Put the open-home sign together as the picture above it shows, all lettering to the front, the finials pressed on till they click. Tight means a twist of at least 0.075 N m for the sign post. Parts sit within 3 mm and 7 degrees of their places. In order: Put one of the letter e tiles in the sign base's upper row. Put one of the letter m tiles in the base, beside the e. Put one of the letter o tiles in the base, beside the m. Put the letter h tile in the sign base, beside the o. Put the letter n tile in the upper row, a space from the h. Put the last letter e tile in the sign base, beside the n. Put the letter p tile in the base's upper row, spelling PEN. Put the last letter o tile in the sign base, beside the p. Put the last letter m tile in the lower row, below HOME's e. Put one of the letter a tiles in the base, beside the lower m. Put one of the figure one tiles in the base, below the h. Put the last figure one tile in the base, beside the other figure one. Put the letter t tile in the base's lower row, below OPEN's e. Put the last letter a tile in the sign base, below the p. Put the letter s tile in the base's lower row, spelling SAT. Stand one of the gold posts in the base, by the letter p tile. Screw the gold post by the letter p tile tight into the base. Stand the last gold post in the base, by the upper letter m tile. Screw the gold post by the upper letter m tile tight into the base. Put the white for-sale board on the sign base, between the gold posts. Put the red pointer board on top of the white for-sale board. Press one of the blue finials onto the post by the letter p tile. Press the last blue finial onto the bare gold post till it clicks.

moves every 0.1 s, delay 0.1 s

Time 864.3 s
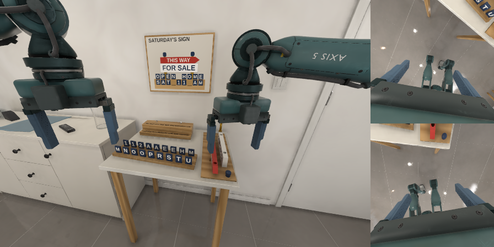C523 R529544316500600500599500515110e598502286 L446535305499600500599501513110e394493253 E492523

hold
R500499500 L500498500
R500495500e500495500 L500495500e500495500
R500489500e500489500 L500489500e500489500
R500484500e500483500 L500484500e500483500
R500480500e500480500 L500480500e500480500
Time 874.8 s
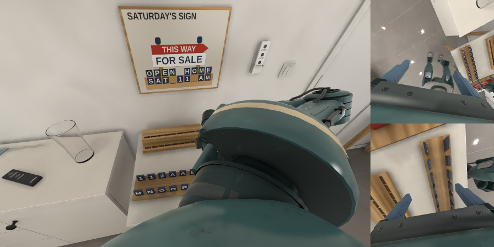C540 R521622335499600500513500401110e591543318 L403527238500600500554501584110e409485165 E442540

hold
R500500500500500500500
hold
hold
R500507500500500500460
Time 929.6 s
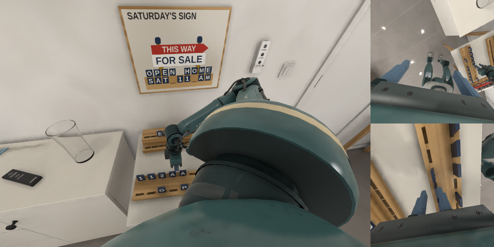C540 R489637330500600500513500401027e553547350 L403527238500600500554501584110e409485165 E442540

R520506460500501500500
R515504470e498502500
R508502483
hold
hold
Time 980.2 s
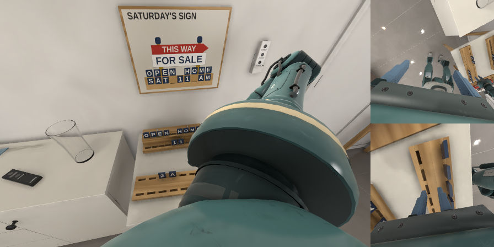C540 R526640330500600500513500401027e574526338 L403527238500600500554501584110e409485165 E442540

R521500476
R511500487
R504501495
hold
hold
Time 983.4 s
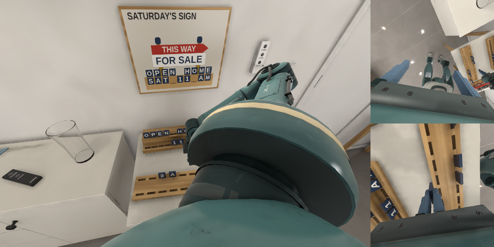C540 R507634338501600500512500401007e568534343 L403527238500600500554501584110e409485165 E442540

R457504529501499496500
R457504530501499497500
R458504530501499497500e460525511
R458504529501498496500
R458504529501498496500
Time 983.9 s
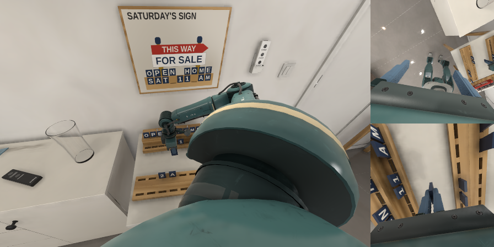C540 R483636354508600500514499401007e549552351 L403527238500600500554501584110e409485165 E442540

R459505529502499496500
R463506531502499497500
R470508532501499498500
R482510529501499499500
R492510523
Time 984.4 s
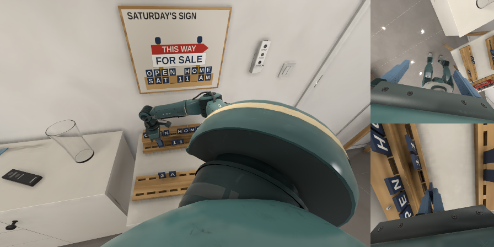C540 R461639372516599501517499401007e524562352 L403527238500600500554501584110e409485165 E442540

R498508514
R500506505
hold
hold
hold
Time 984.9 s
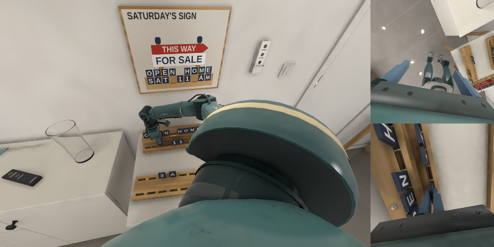C540 R460642377515599503517500401007e519564351 L403527238500600500554501584110e409485165 E442540

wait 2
R500501500
R500502500500501500500
R500504500
R500504500
R500504500
R499503500
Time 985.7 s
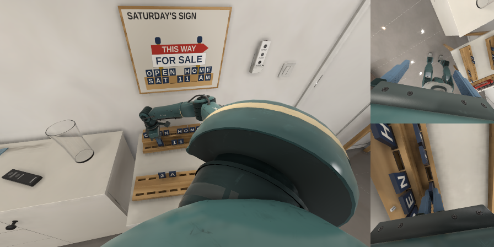C540 R460644377516599502516500401007e519564350 L403527238500600500554501584110e409485165 E442540

R499505500500500501500
R500506500499500504500
R501504500499500506500
R501504500499500507500
R501504500499500507500
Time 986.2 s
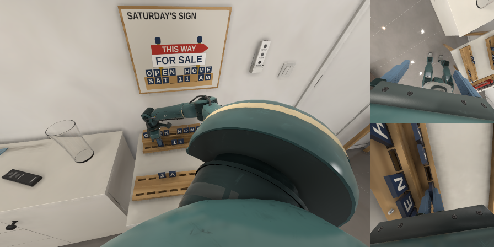C540 R460646377512599501516500401007e521565350 L403527238500600500554501584110e409485165 E442540

R501504500499500507500
R501503500499500505500
R501502500500500503500
R500500500500500501500
hold
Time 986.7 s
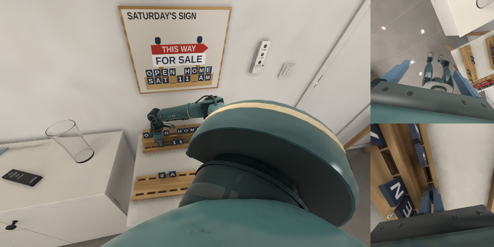C540 R461647377501600500516500401007e526565351 L403527238500600500554501584110e409485165 E442540

R500500501
hold
R500500500500500500520
hold
hold
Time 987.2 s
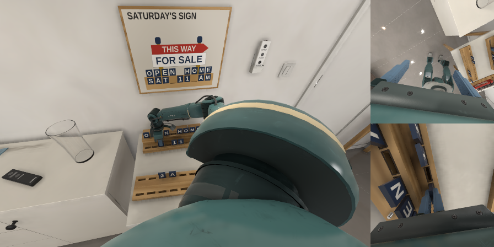C540 R461648377500600500516500401011e526565351 L403527238500600500554501584110e409485165 E442540

hold
hold
hold
R500497500
R500488500
R501481497
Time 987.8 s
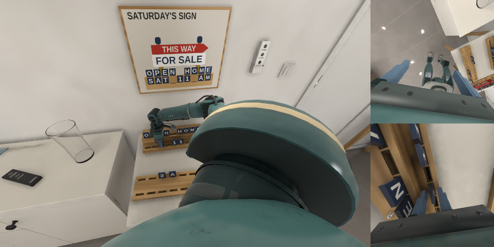C540 R461647377500600500516500401027e526565351 L403527238500600500554501584110e409485165 E442540

R504480491
R508484481
R514493469500501500500
R518500460
R519502456499501500500
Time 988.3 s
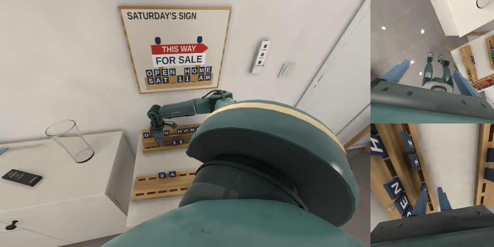C540 R463639371500600500516500401027e535560352 L403527238500600500554501584110e409485165 E442540

R520502456499502500500
R520502456
R520502456500501500500
R519502456500501500500
R517501460499501500500
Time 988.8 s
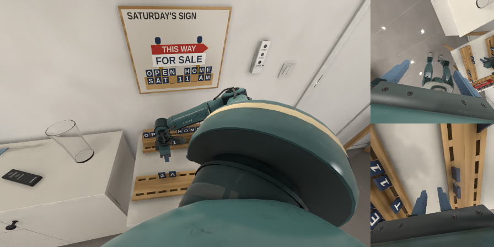C540 R474640347500600500513500401027e546556350 L403527238500600500554501584110e409485165 E442540

R513501470499501499500
R509501480
hold
R501500498
hold
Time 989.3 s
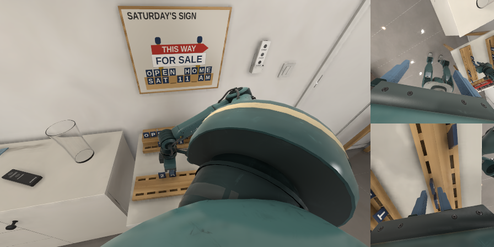C540 R482640330500600500512500401027e549556350 L403527238500600500554501584110e409485165 E442540

hold
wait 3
R499509500
R499519500500501501490
R500522500e494506500
R500519500500500500500
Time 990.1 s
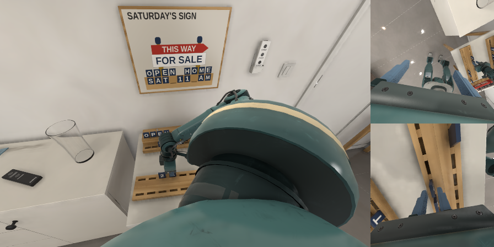C540 R482644330500600500511500401026e548558349 L403527238500600500554501584110e409485165 E442540

R500511500
hold
hold
R500500500500500500483
hold
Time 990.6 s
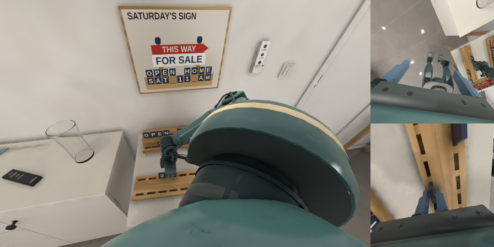C540 R482650330500600500511500401017e546560349 L403527238500600500554501584110e409485165 E442540

hold
hold
R500498500
R500488500
R499476501
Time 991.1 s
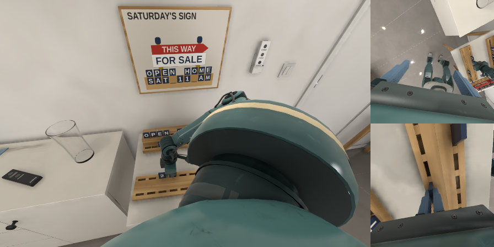C540 R482649330500600500511500401007e546560349 L403527238500600500554501584110e409485165 E442540

R498465501
R496460504
R491473511
R484489519500500499500
R475499529501499497500
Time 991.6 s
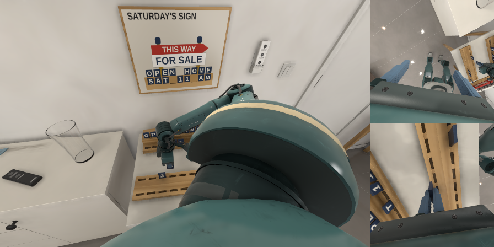C540 R479633334500600500511500401007e549553350 L403527238500600500554501584110e409485166 E442540

R470502537501498495500
R467503541501498494500
R467503541501498495500
R467503541501498495500
R468504542502498495500
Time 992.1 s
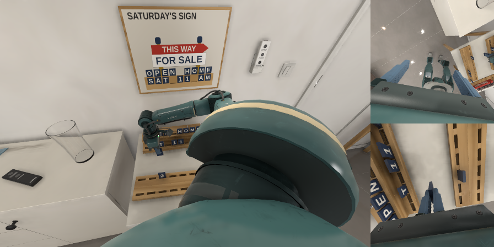C540 R462634354510600500515499401007e532560352 L403527238500600500554501584110e409485165 E442540

R472509541502499496500
R479513537502499497500
R488515530
R494515522
R498512512
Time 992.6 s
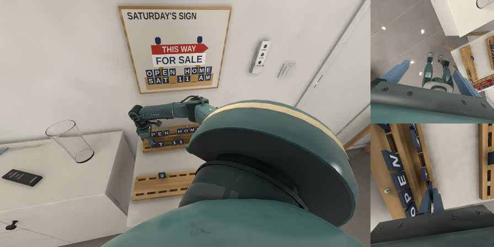C540 R450639372516599502516499401007e512565349 L403527238500600500554501584110e409485165 E442540

R500508504
hold
hold
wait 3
R500501500
R500503500
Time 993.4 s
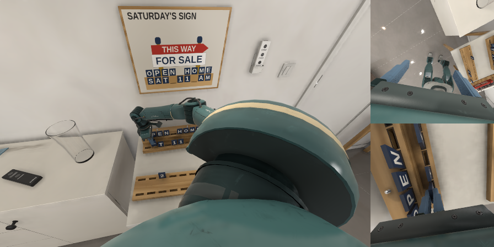C540 R450642375515599503516500401007e509566348 L403527238500600500554501584110e409485165 E442540

R500504499
R500504500
R500504500
R499503500
R499505500500499501500
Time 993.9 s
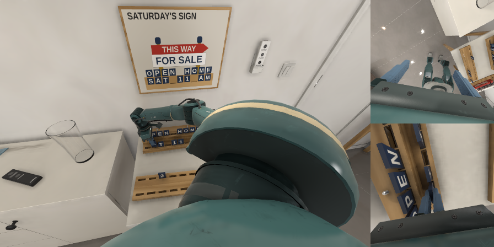C540 R450644375515599503516500401007e509567348 L403527238500600500554501584110e409485166 E442540

R500504500499499504500
R502504500499500506500
R502504500499500507500
R502504501499500507500
R502504501498500507500
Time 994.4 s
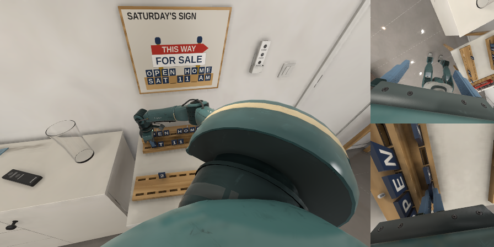C540 R450646375508600502517500401007e513568348 L403527238500600500554501584110e409485165 E442540

R502503500499500505500
hold
R500501500500500500500
hold
hold
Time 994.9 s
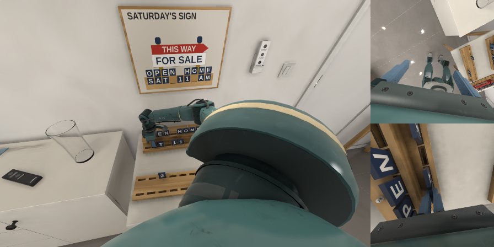C540 R450648375500600500517500401007e517568349 L403527238500600500554500584110e409485165 E442540

R500500500500500500520
hold
hold
hold
hold
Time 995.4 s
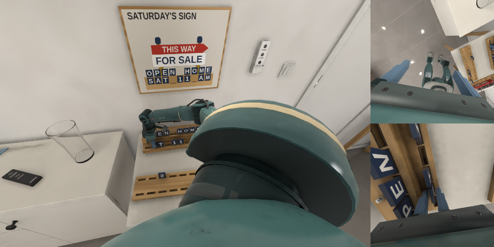C540 R450648375500600500517500401025e517568349 L403527238500600500554501584110e409485165 E442540

hold
R500495500
R500485500
R504479497
R512481491
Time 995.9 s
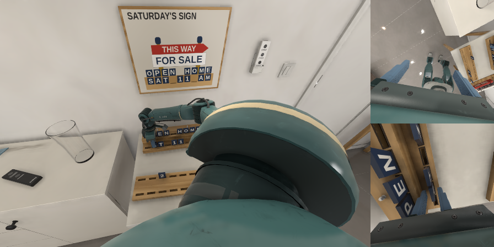C540 R451645375500600500517500401027e518567349 L403527238500600500554501584110e409485165 E442540

R521487483500501500500
R532495474
R539500469
R541502467499501500500
R541502466
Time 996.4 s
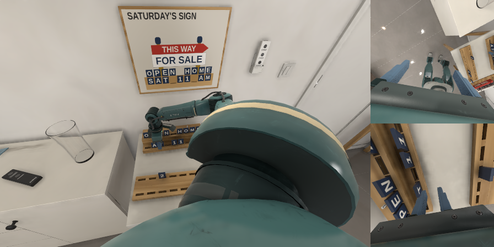C540 R464639364500600501516501401027e536561351 L403527238500600500554500584110e409485165 E442540

R541501466
R541501467500501500500
R541501467
R541501467499501499500
R541501467
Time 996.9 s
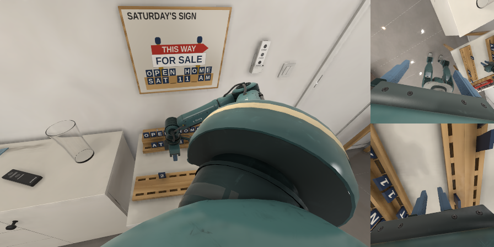C540 R485639348500600501514501401027e555550349 L403527238500600500554500584110e409485165 E442540

R540501468499501500500
R540501468
R541501467
R541501467500501500500
R536501471
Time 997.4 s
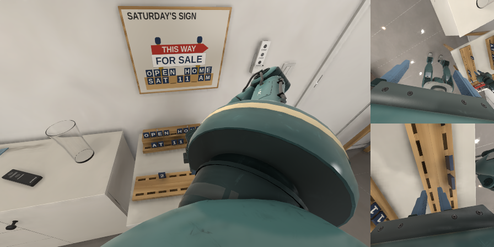C540 R510640328500600500513500401027e566537344 L403527238500600500554501584110e409485165 E442540

R527500478e508488494
R517500485e507495495
R507500494e502498498
R502501499
hold
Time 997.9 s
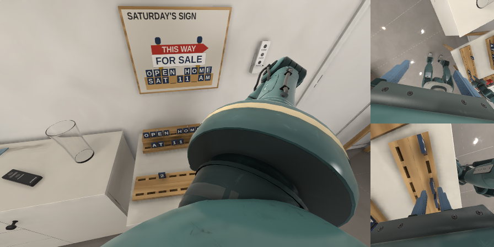C540 R523640318500600500512500401027e570531341 L403527238500600500554501584110e409485165 E442540

R500500500
hold
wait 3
R500510500
R500519500500501500490
R500522499
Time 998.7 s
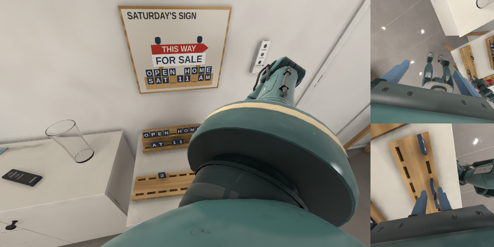C540 R523642318500600500512500401027e569532342 L403527238500600500554500584110e409485166 E442540

R500520499
R500512500
hold
hold
R500499500500500500483
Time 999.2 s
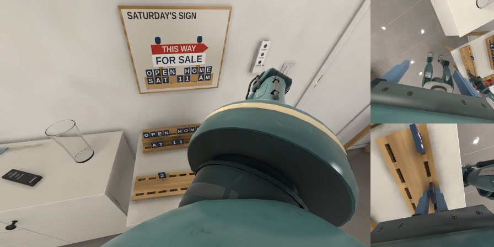C540 R523650317500600500511500401017e566539344 L403527238500600500554501584110e409485165 E442540

R500500500
hold
hold
R500498500
R500489500
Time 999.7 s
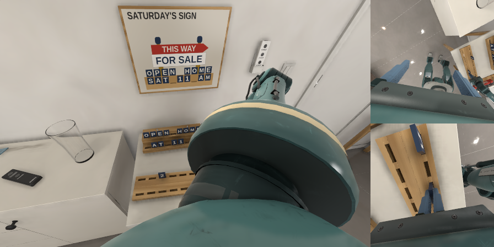C540 R523650317500600500511500401007e566539344 L403527238500600500554501584110e409485165 E442540

R499479500
R497467501
R492461504
R481470511
R470483518
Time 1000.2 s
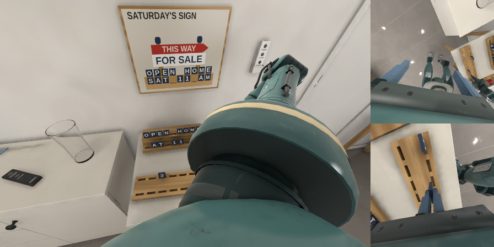C540 R521636318500600500511500401007e570528341 L403527238500600500554501584110e409485166 E442540

R461493523
R457498526
R456501526
R456501526500500499500
R456502526501500498500
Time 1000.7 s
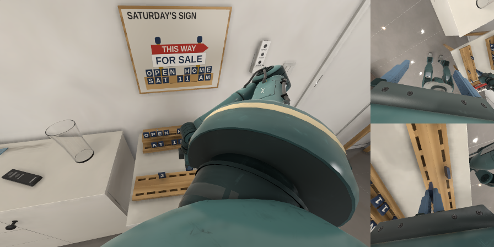C540 R500631330500600500511500401007e564539345 L403527238500600500554501584110e409485165 E442540

R457502526501499498500e467530511
R457502526501499497500e463526510
R457502526501499497500
R457503526501499497500
R457503527501498497500
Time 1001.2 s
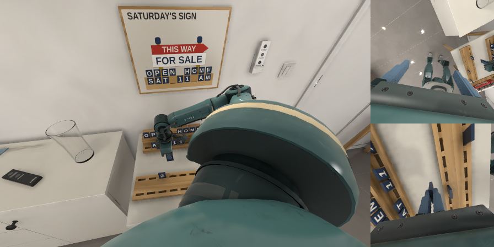C540 R476633345505600500513499401007e545555351 L403527238499600500554501584110e409485165 E442540

R457503526501498496500
R457503526502499496500
R457503527502499497500
R459504527501499497500
R466509529501499498500
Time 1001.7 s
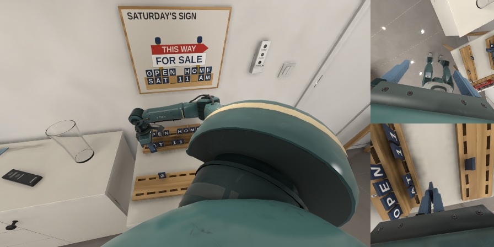C540 R452634359513599501515499401007e519565350 L403527238500600500554501584110e409485165 E442540

R475514530502499499500
R486515526502499499500
R494514520
R499511512
R500508504
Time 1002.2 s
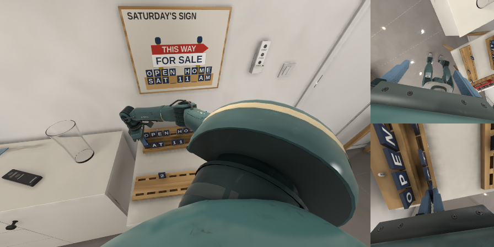C540 R440640373516599502517499401007e499567345 L403527238500600500554501584110e409485165 E442540

hold
hold
hold
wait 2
R501501500
R501502499
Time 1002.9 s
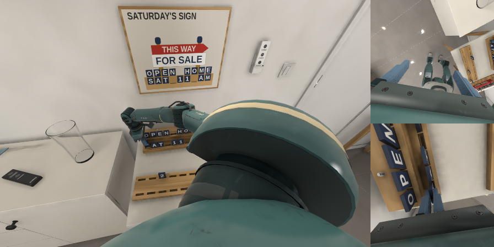C540 R440642374516599503517500401007e498568344 L403527238500600500554501584110e409485165 E442540

R500503499500500501500
R500504500
R500504500
R499504499
R499505500500500501500
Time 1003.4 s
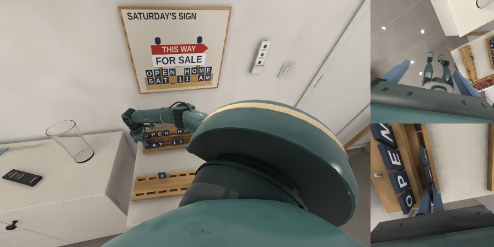C540 R440644373515599503517500401007e499568344 L403527238500600500554500584110e409485166 E442540

R500505500499500503500
R501504500499500506500
R502504500499500507500
R502504501499500507500
R502504501499500507500
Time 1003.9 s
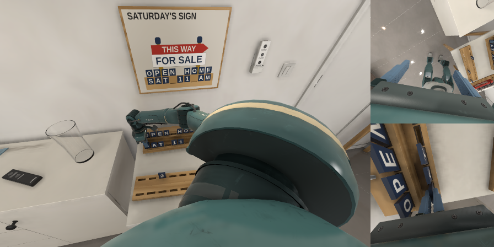C540 R440646373506600501517500401007e503570345 L403527238500600500554501584110e409485165 E442540

R502503500499500505500
R501501500499500503500
hold
hold
R500501500500500499520
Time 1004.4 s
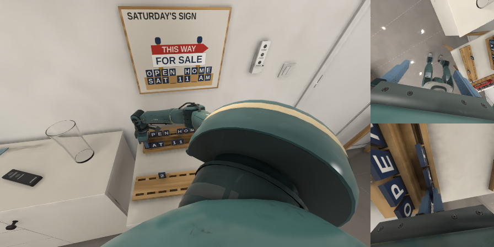C540 R441647373499600500517500401007e508570346 L403527238500600500554500584110e409485165 E442540

hold
hold
hold
hold
hold
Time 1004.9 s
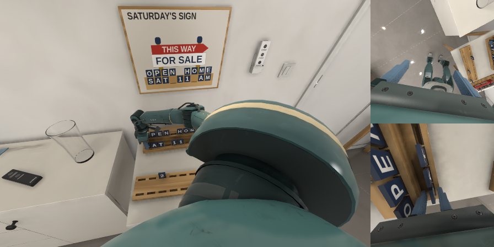C540 R441648373500600500517500401027e508570346 L403527238500600500554501584110e409485165 E442540

R500495500
R500484500
R505472502500499500509
R517464504500495500500
R528461508500491500500
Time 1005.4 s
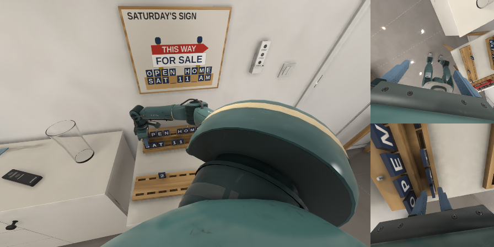C540 R443639374500600500519500402032e511568348 L403527238500600500554500584110e409485165 E442540

R537464510500489500500
R543470512499488500500
R548479513499488499500
R551486514499488499500
R552490514499488500500
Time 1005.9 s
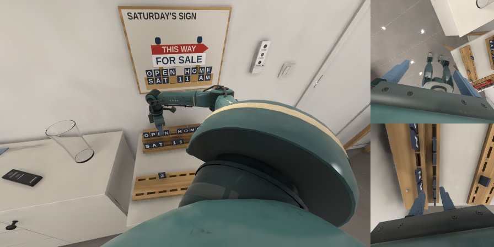C540 R465623380500600500539500408036e533557353 L403527238500600500554500584110e409485165 E442540

R552491514500488500500
R553491514500488500500
R553491514499488500500
R552491514499488499500
R552491515500488499500
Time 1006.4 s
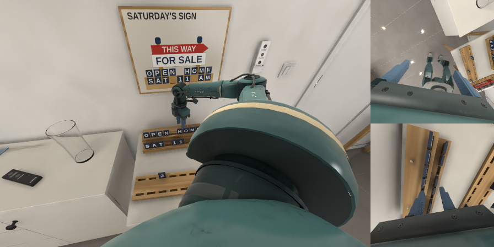C540 R492618388499600500558500418036e555545349 L403527238500600500554500584110e409485165 E442540

R553491515500488500500
R553492514500488500500
R552494514500488500500
R552496514499488500500
R553498515499488499500
